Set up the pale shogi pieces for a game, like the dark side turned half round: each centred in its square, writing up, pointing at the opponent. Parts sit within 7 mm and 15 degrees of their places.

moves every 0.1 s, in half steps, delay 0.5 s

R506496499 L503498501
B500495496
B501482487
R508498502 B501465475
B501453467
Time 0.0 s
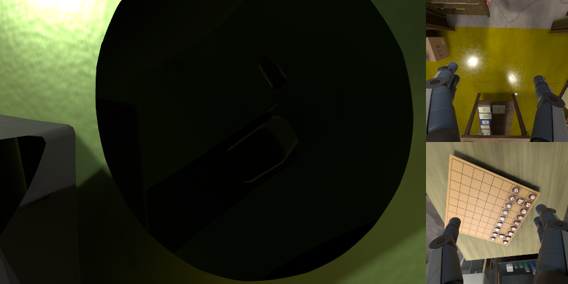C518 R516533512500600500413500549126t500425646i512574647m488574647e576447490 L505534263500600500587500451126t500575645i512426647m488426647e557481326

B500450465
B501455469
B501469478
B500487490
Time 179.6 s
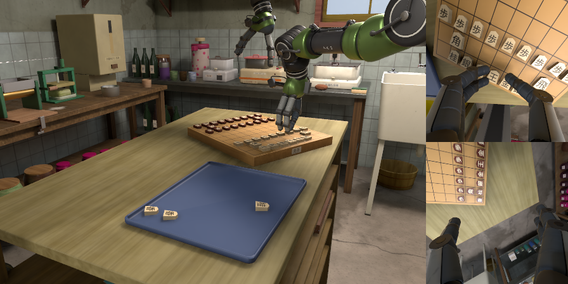C518 R537524573478596515430474566126t500425646i512574647m488574647e607450526 L553568493485598491557516580026t500523645i512479646m488479647e596496411

L402500373503484498500
L402506373503484498500
L405512374503484498500
L404522375503484498500
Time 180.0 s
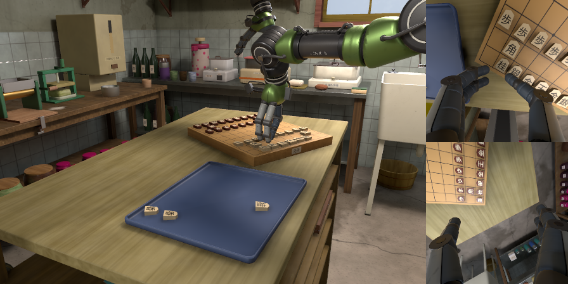C518 R537524573478596515430474566126t500425646i512574647m488574647e607450526 L536568472488599493551513585026t500523645i512479646m488479647e596497401

L402528373502486499500
L402528373502488499500
L405522374503488498500
L408514377504490499500
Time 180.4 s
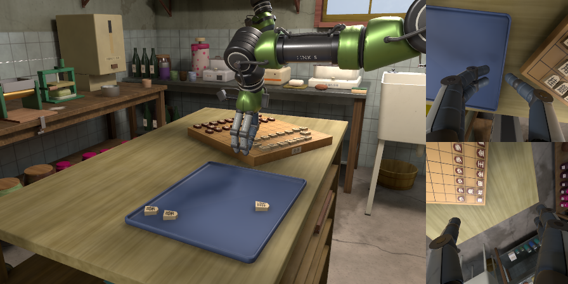C518 R537524573478596515430474566126t500425646i512574647m488574647e607450526 L519568450490599495544509590026t500523645i512479646m488479647e593497397

L412508383504492499500
L423504398503494500500
L435502414502496499500
L452500436
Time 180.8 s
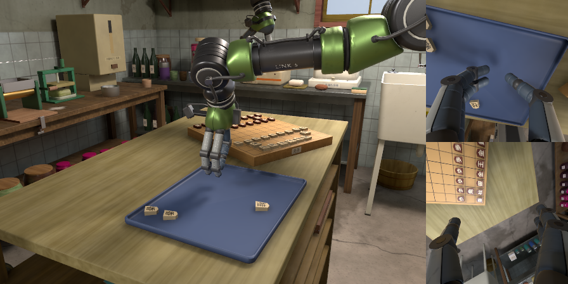C518 R537524573478596516430474566126t500425646i512574647m488574647e607450526 L502573428492600496536506593026t500523645i512479646m488479647e582495395

L465500454500498500500
L482498473
L492498486
hold
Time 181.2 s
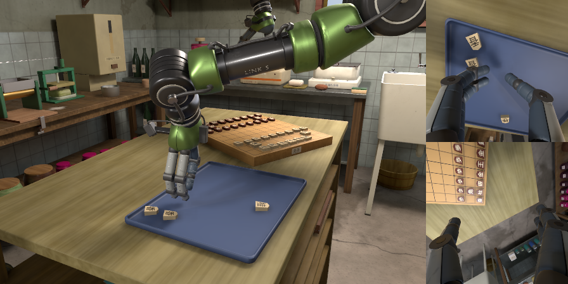C518 R537524573479596516430474566126t500425646i512574647m488574647e607450526 L488575410494600499531503595026t500523645i512479646m488479647e566489390

hold
hold
hold
hold
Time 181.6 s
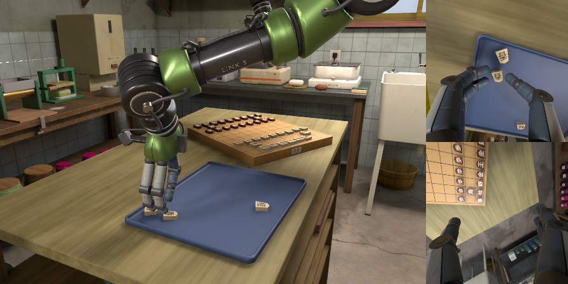C518 R537524573479596516430474566126t500425646i512574647m488574647e607450526 L479576398494600500529502596026t500523645i512479646m488479647e556483386

hold
L507496502
hold
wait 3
L504504505500506500500
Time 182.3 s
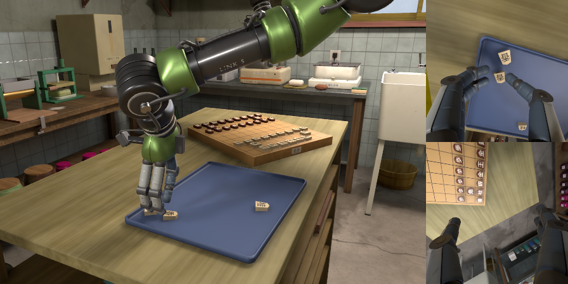C518 R537524573479596516430474566126t500425646i512574647m488574647e607450526 L478576397494600500529502596026t500523645i512479646m488479647e555482386

L506510508500510500500
L506518508500512500500
L505522506
L502520503
L504514502
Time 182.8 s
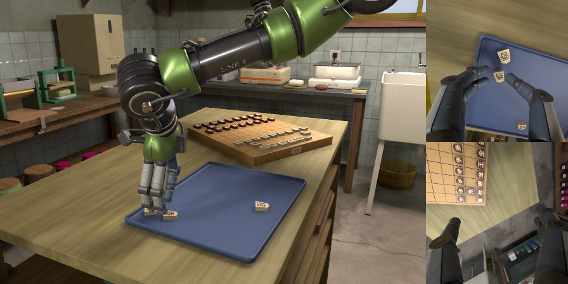C518 R537524573479596516430474566126t500425646i512574647m488574647e607450526 L479576398494600500529502596026t500523645i512479646m488479647e556483386

L504506499
hold
hold
hold
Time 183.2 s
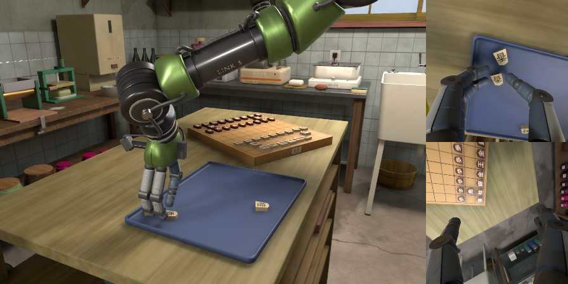C518 R537524573479596516430474566126t500425646i512574647m488574647e607450526 L479579399494600500535502594026t500523645i512479646m488479647e552480386

hold
L503500500t500496500i500503500m500504500
L503500500500502500500i500504500m500505500
Lt500495500i500504500m500505500
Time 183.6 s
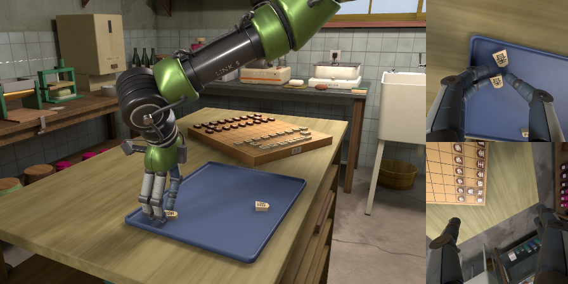C518 R537524573479596516430474566126t500425646i512574647m488574647e607450526 L479581399494600500535502594026t500523645i512479646m488479647e550478386

Lt500495500i500504500m500504500
L504502499498502501500t500498500i500501500m500502500
Lt500496499i500503500m500504499
L504502499500504500500
L504500499t500496499i500502499m500504499
